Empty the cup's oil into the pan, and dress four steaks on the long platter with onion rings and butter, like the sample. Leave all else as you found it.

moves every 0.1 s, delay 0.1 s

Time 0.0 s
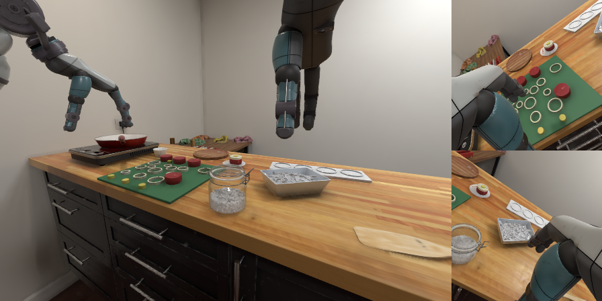C513 R526509320500600500549500587119t521486652i530630654m506630655e612491251 L415512372499600501451500413119t521514652i530370654m506370654e341538297 E529513

hold
R500499500 L500499500
R500496500e499500503 L500496500e499495499
R500492499e499500505 L500492499e499490497
R499488499e498497505 L499487499e498486496
R499485499e498493504 L499485499e498482495
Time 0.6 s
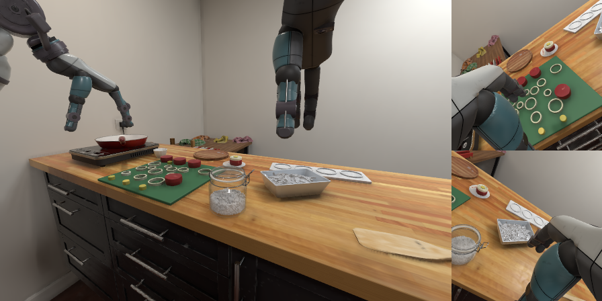C513 R526509320500600500549500587119t521486652i530630654m506630655e612492252 L415512372499600501451500413119t521514652i530370654m506370654e341537297 E529513

R499481499e497488502 L499481499e497477494
R500478499e497486501 L500478499e497473493
R500476499e496485501 L500475499e497471493
R500473500e496483500 L500473500501500500500e497468493
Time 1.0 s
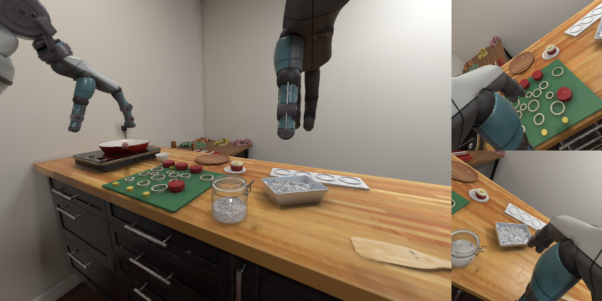C513 R527510322500600500549500587119t521486652i530630654m506630655e613496255 L416513374499600501451500413119t521514652i530370654m506370654e341536297 E529513

R500475500e496482500 L500475500e497470493
R500477500e497482499 L500477500e497471493
R500477500501500499500e497482499 L500477500e497472493
R500478500e497482498 L500477500e497472494
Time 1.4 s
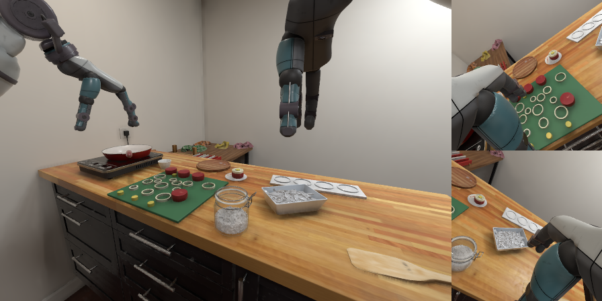C513 R528509325500600500549500587119t521486652i530630654m506630655e613499258 L418512377499600501451501413119t521514652i530370654m506370654e342534297 E529513

R500480500e498483498 L500479500e498474495
R500481500e498484498 L500481500e498477495
R500483500e498486499 L500483500e498479496
R500482500e498485499 L500483500e498479496
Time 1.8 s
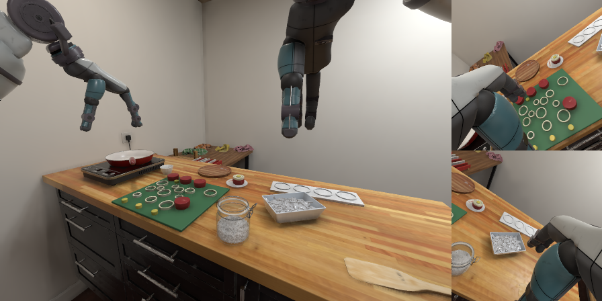C513 R530510327501600500549499587119t521486652i530630654m506630655e613501260 L419513379499600501451501413119t521514652i530370654m506370654e342531297 E529513

R500479500e498483499 L500480500e498475495
R500479500e498482499 L500478500e498473495
R500478500e498481499 L500477500e498472495
R500476500e498480499 L501476500e498471495
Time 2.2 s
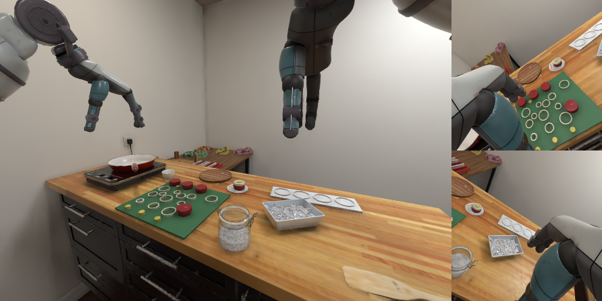C513 R531510329501600500549499587119t521486652i530630654m506630655e613503261 L420513381499600501451501413119t521514652i530370654m506370654e343530297 E529513

R500475501e497480499 L500475501e499470494
R500478501e498482499 L500478501e499474495
R500479500e498482499 L500478500e499475495
R500478500e498481498 L500478500e498474495
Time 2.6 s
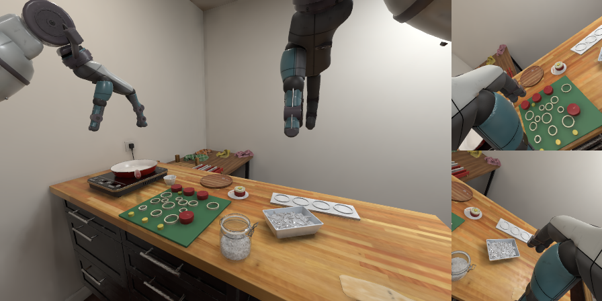C513 R532510331501600500549499587119t521486652i530630654m506630655e613505263 L421513383499600501451501413119t521514652i530370654m506370654e343528297 E529513

R500478500e498480498 L500478500e498474495
R500477500e498479498 L500477500e498474495
R500476500e498478498 L500476500e499472495
R500476500e498478497 L500476500e498472494
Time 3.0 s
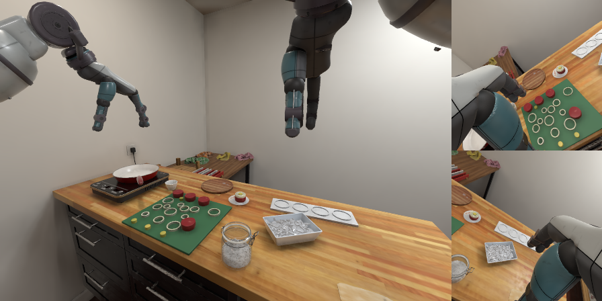C513 R533510333501600500549499587119t521486652i530630654m506630655e613506264 L422513385499600501451501413119t521514652i530370654m506370654e344526297 E529513

R500476499e498479497 L500477500e498473494
R500478500e498480498 L500477499e498474494
R500477500e498480498 L500477499500500499500e498473494
R500477500e498479497 L500477500e498472494
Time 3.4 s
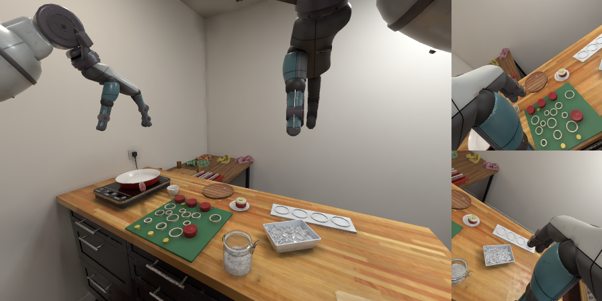C513 R534510335501600500549499587119t521486652i530630654m506630655e613507266 L423513387499600501451501413119t521514652i530370654m506370654e345524297 E529513

R500477499e498479497 L499477500e498471494
R500476499e498478496 L499475499501500500500e498470493
R500476499e497478496 L500476499e498470493
R500477499e497479496 L500477500e498470493
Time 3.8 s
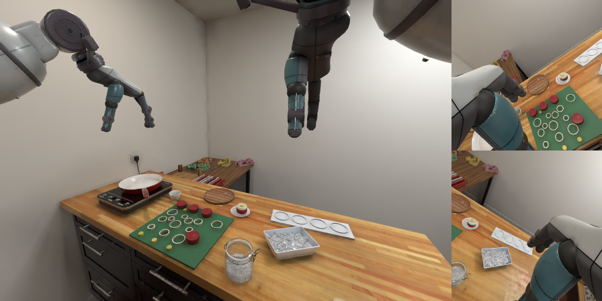C513 R536511338501600500549499587119t521486652i530630654m506630655e614509267 L425514389500600501451501413119t521514652i530370654m506370654e346522297 E529513

R500477500e497479496 L500477500e498468493
R500476500e496478495 L500476500e498466491
R500477500e496479494 L500477500e498466491
R500479500e496481494 L499479499e498466491
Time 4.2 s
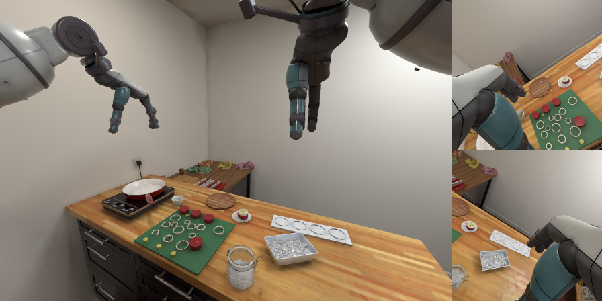C513 R538513342501600500549499587119t521486652i530630654m506630655e615511270 L427516394500600502451502413119t521514652i530370654m506370654e348520298 E529513

R500480500e496481492 L500480500e498465490
R500484501e496483491 L500483501e498466490
R501488501e496487492 L501487501e498469491
R502492502e496494495 L501492502500499500500e499477493
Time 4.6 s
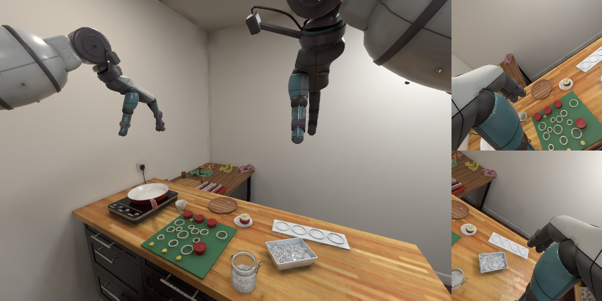C513 R542516348501600500549499587119t521486652i530630654m506630655e617515273 L431519400500600502451501413119t521514652i530370654m506370654e351517301 E529513

Re497501500 L501497502e501486497
R501502503499500501500 L501501503499500500500
R501501503 L501500502
R500498501
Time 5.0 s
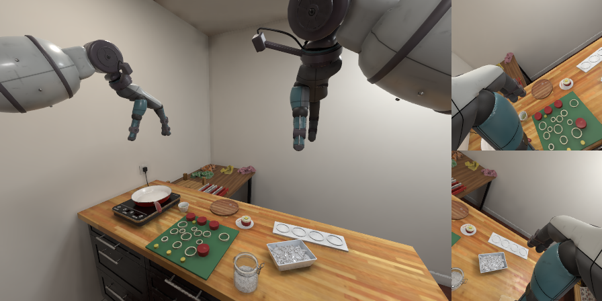C513 R544521353500600500549500587119t521486652i530630654m506630655e618520277 L433524405499600500451500413119t521514652i530370654m506370654e353515303 E529513

L499497499501500500500
hold
hold
hold
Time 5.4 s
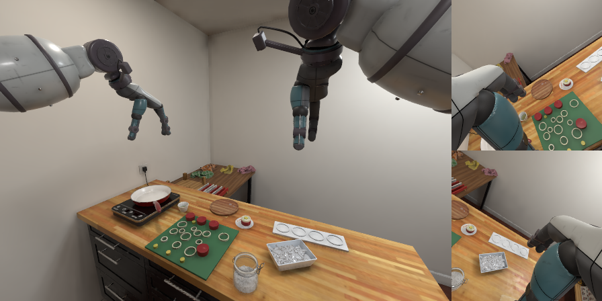C513 R544520353500600499549501587119t521486652i530630654m506630655e618520276 L433523405499600501451500413119t521514652i530370654m506370654e353515303 E529513

B501502500
B502506500
B503510500
B504514500
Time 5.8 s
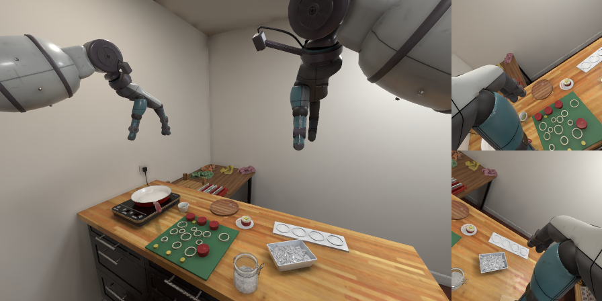C513 R544520353500600500549500587119t521486652i530630654m506630655e617520276 L433523405499600501451500413119t521514652i530370654m506370654e352515303 E529513

B505517500
B506520500
B507523501
B508526501
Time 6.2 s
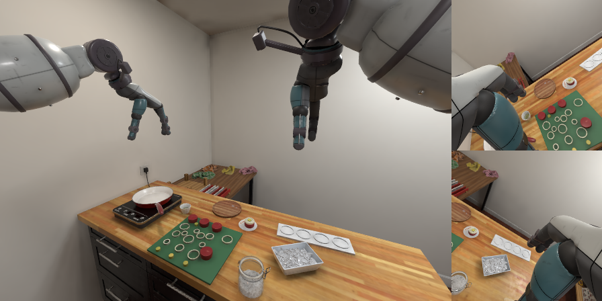C513 R544520353500600500549500587119t521486652i530630654m506630655e618520276 L433523405499600501451500413119t521514652i530370654m506370654e353515303 E529513

B509529500
B509531500
B510534500
B510536501
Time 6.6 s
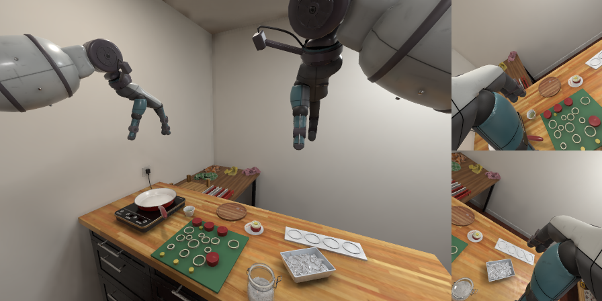C513 R544520353500600500549500587119t521486652i530630654m506630655e618520276 L433523405499600501451500413119t521514652i530370654m506370654e353515303 E529513

B511538500
B512539500
B513540500
B512541501
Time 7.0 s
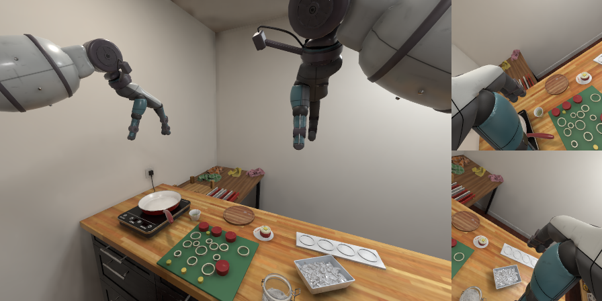C513 R544520353500600500549500587119t521486652i530630654m506630655e618520276 L433523405499600501451500413119t521514652i530370654m506370654e353515303 E529513

B512542501
B512542501
B513542500
B513542500
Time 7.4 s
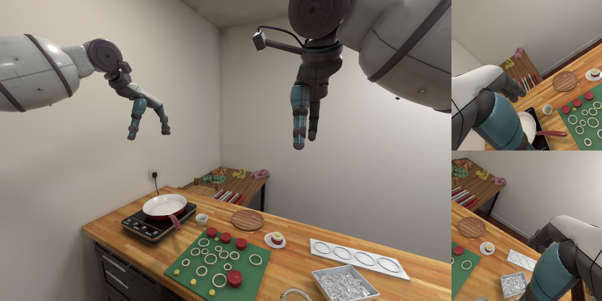C513 R544520353500600500549500587119t521486652i530630654m506630655e618520276 L433523405499600501451500413119t521514652i530370654m506370654e353515303 E529513

B513541500
B512540501
B511538501
B511537500
